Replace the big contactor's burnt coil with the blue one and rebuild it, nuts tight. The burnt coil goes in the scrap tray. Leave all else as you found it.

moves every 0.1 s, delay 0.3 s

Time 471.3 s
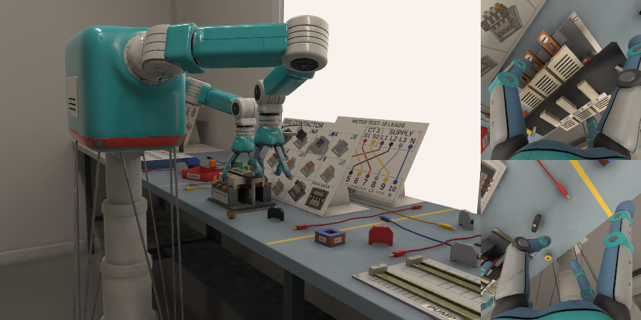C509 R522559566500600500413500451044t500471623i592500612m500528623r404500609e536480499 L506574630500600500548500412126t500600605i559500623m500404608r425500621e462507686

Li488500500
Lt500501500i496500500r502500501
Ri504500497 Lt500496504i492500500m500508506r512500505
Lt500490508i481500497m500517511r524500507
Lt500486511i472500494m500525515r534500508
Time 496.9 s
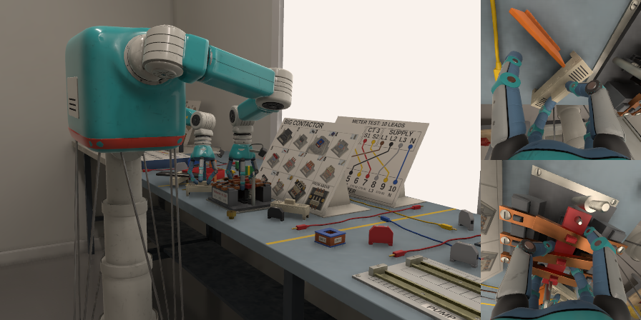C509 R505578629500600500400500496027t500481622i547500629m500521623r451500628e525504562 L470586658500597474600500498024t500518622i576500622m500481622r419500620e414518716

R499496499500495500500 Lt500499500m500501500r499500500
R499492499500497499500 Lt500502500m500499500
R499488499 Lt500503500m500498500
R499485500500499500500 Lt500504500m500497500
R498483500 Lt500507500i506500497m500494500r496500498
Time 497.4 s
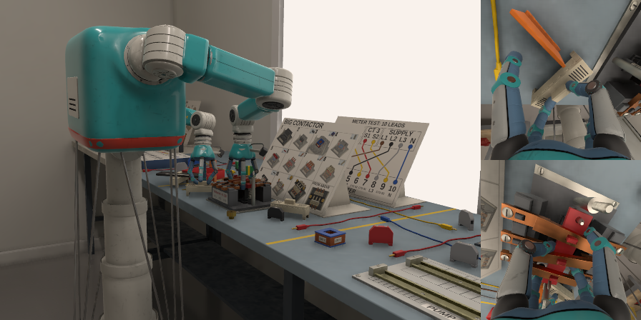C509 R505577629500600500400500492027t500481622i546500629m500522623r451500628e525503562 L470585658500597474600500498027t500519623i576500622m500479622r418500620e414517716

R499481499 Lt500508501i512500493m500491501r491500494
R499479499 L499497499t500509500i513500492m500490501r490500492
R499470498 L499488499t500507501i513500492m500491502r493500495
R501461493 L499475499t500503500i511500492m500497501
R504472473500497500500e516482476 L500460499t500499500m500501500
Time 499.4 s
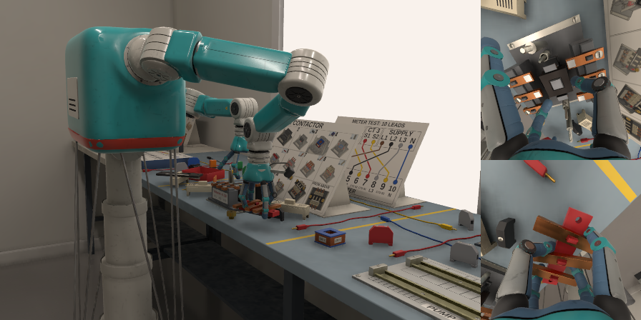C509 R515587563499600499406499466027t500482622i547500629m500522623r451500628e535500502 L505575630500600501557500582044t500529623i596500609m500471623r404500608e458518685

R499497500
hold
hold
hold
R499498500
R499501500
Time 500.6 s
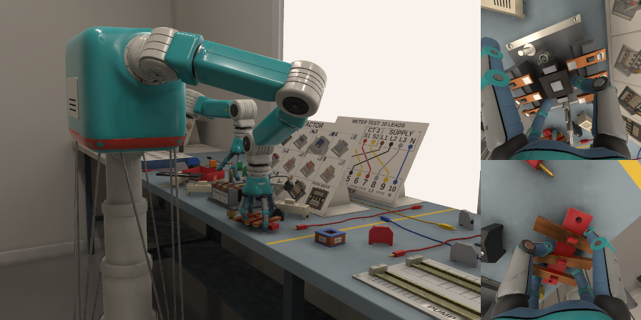C509 R515593563500600500406500466027t500482622i547500629m500522623r451500628e534503504 L505575630500600501557500582044t500529623i596500609m500471623r404500608e458518685

hold
Ri492500500
hold
hold
R500497499 Lt500498500m500490501
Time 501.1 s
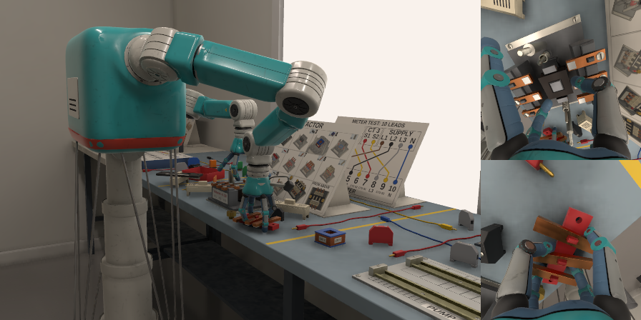C509 R515593563500600499406500466027t500482621i547500629m500522623r451500628e534503504 L505575630500600501557500582044t500529623i596500609m500471623r404500608e458518685

Lm500489501
Lm500489501
R499498500 Lm500490500
Lm500491499
Lm500491499
Lm500493499
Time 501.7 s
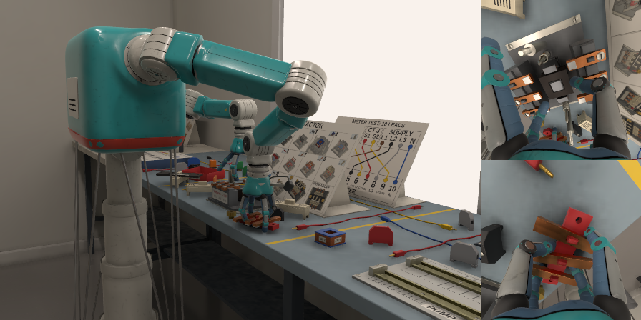C509 R515592563500600500406500466027t500482621i547500629m500522623r451500628e534503503 L505575630500600501557500582053t500527623i596500609m500461624r404500608e458518685

hold
R499497500501500500500
hold
hold
R499499500t500513493i495500500m500491497r505500500
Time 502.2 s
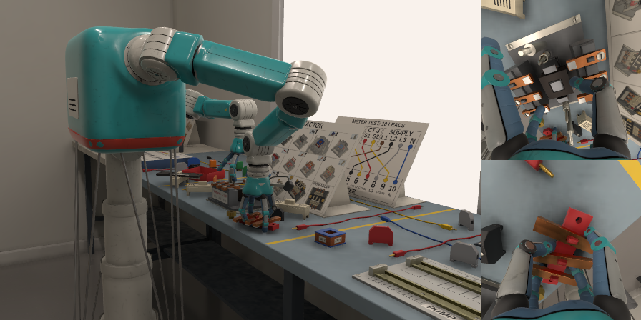C509 R515593563500600500406500466027t500482621i547500629m500522623r451500628e534503503 L505575630500600501557500582063t500527623i596500609m500451623r404500608e458518685

Rt500504498i498500500m500497499r502500500 L500501500
Rt500499500i499500500m500501500r501500500 L499499500
Rt500498500i499500500m500502500r501500500 L499497499
Rt500497500m500503500r501500500
Rt500497500i499500500m500505500
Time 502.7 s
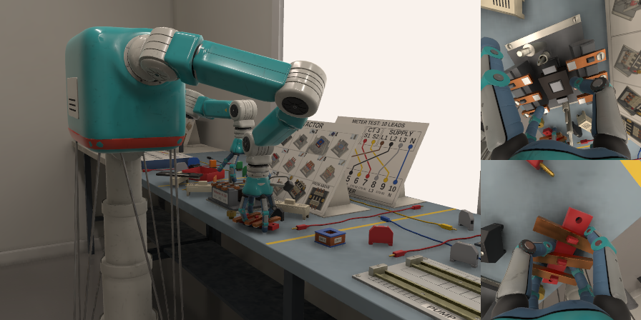C509 R515593563500600500406500466029t500481622i547500629m500523624r450500628e534503503 L505575630500600501557500582063t500527623i596500609m500451623r404500608e458518685

Rt500492500i525500495m500507499r480500497
Rt500491501i538500488r463500488
Rt500493501i538500486m500503500r465500487
Rt500497501i528500485m500501500 L500499500
Ri514500491r489500493
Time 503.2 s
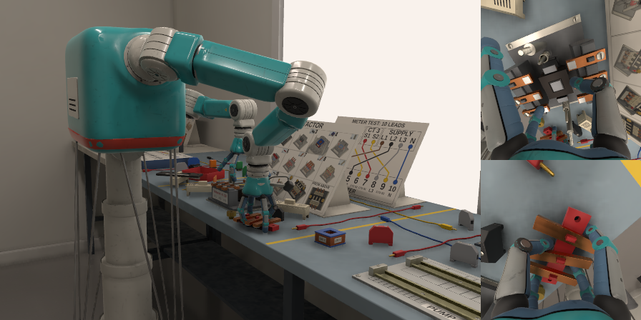C509 R515593563500600500406500466041t500474622i558500628m500528623r441500627e534503503 L505575630500600501557500582063t500527623i596500609m500451623r404500608e458518685

Ri509500493r492500494
Ri506500495r492500494
Rr496500496
Rr497500497
Rr497500497
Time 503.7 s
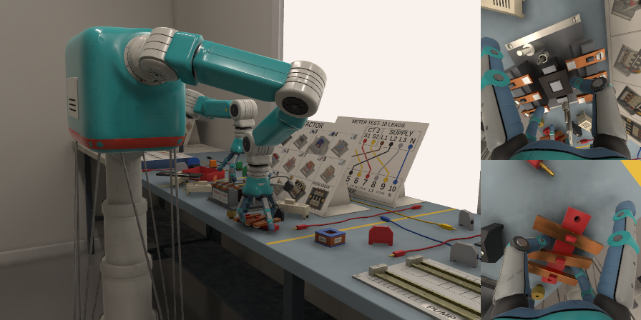C509 R515593563500600500406500466048t500469623i593500611m500530623r408500613e534503503 L505575630500600501557500582063t500527623i596500609m500451623r404500608e458518685

Rr498500498
Rr498500498 L499500500
L500503500499501500500
L500505500
L499505500
L499504500
L499504500
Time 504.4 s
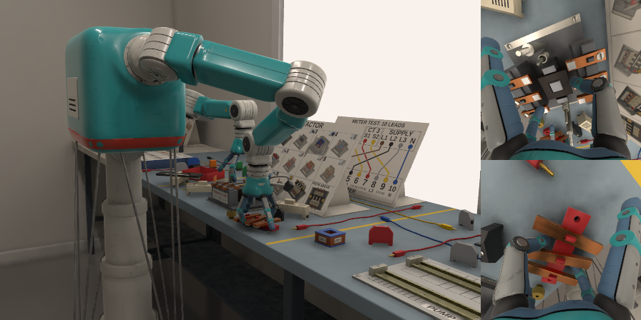C509 R515593563500600500406500466048t500469623i596500609m500530623r410500614e534503503 L506576630500600500558500581063t500527623i596500609m500451623r404500608e458519685

L499504499
L499505499
L500505500
L500504500
L499504499
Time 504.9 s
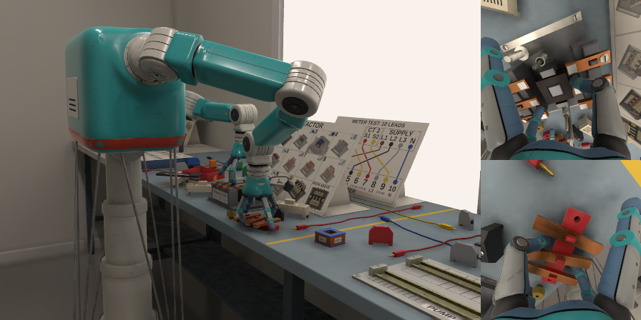C509 R515593563500600500406500466048t500469623i596500609m500530623r410500614e534503503 L505579630500600500558500581063t500527623i596500609m500451623r404500608e457520685

L499504499
L500504500
L500504500
L499505499
L499505500
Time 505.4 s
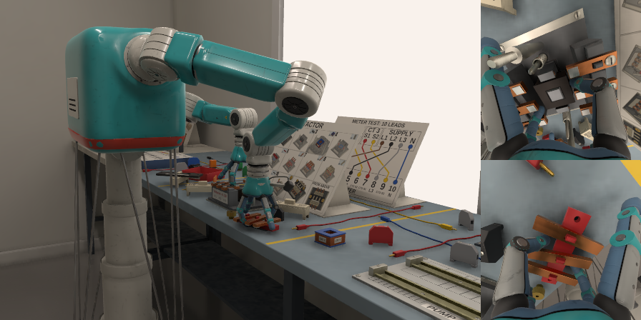C509 R515593563500600500406500466048t500469623i596500609m500530623r410500614e534503503 L505582630500600500558500581063t500527623i596500609m500451623r404500608e457521684

Lt500500501
L499498500t500501502
Lt500503502
Lt500503502m500499500
Lt500503500
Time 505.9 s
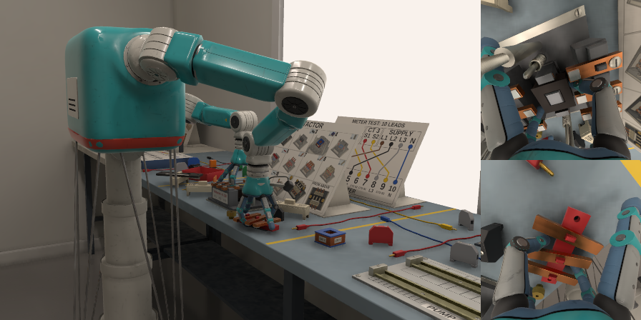C509 R515593563500600500406500466048t500469623i596500609m500530623r410500614e534503503 L506584630500600499558501581061t500525623i596500609m500451623r404500608e457522684

hold
Lt500502498
L500500500t500504499m500507500
Lm500512500
L499501501m500512500
L500502501t500497500m500504500r501500501
Lt500491498i496500503m500511498r504500503
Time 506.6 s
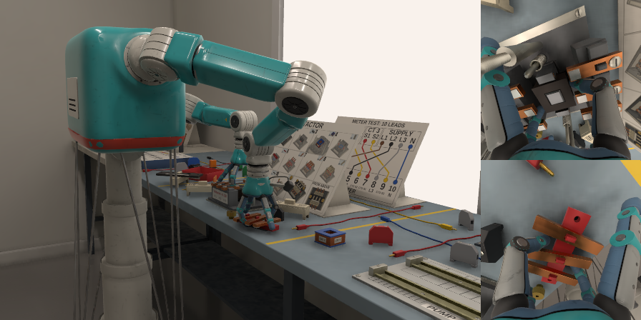C509 R515593563500600500406500466048t500469623i596500609m500530623r410500614e534503503 L505584630500600500558500581062t500527622i596500609m500451623r404500608e457522683

Lt500486495i495500504m500519496r505500504
L500501501t500489496i495500504m500521496r505500504
Lt500488496i495500504m500523495r505500504
Li495500504r505500504
Li494500504r506500504
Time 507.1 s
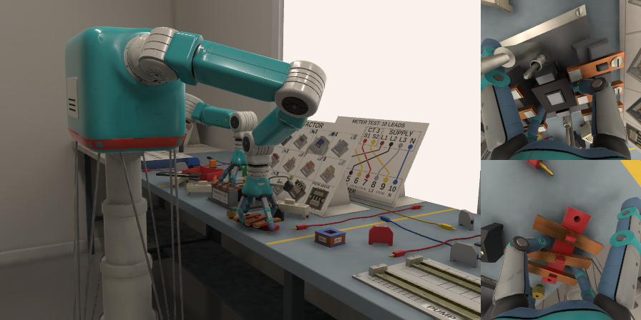C509 R515593563500600500406500466048t500469623i596500609m500530623r410500614e534503503 L505585630500600499558501581055t500524622i593500611m500456623r407500611e456522683

Li494500504m500521496r506500504
Li494500504r506500504
Li494500503r506500503
R500494500 Li494500503r506500503
R500482500 L500501501501501500500i494500503r506500503
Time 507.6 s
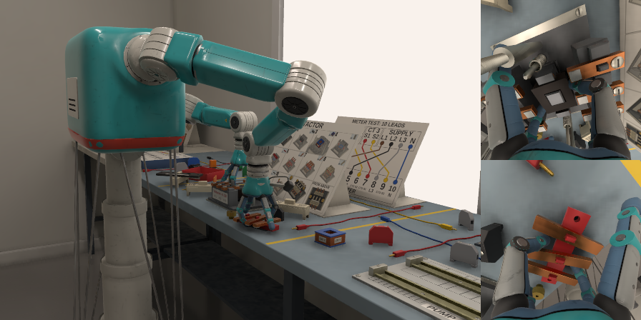C509 R515593563500600500406500466048t500469623i596500609m500530623r410500614e534503503 L505585630500600499558501581054t500524622i585500617m500456623r415500617e456522683

R504470497 L500499501
R515465490500502500500 L499496501500501500500i496500502m500522496r504500502
R528470481500504500500 L499492500m500523496
R540484472500505500500 L500489500
R548497466499506500500 L500488500
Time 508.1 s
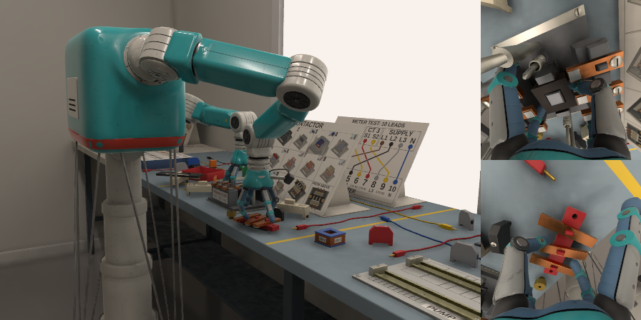C509 R516586563500600500406500466048t500469623i596500609m500530623r410500614e535499501 L505585630500600500559500581054t500523622i578500620m500456623r422500620e457522683

R552502463499506500500 L500488500
R552503464500506500500 L500488501
R551502464500506500500 L499488501
R546502467500505500500 L499487500
R536501474500504500500 L499483500
